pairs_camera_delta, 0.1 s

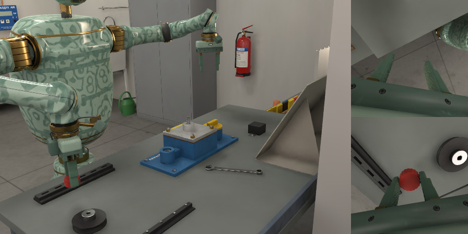R -266 157 897, 3 95 31, 48 25 -84, 39. L 151 -217 1551, 4 95 31, -99 8 -13, 60. Base. Camera 491, -4 -95 -31

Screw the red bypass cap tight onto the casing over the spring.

R: position x=+40 y=-17 z=+32 rotation rx=-0.5 ry=-18.9 rz=-6.5 grip=-13 | L: position x=+0 y=+0 z=+0 | base forward=+0 left=+0 turn_left=+0.0
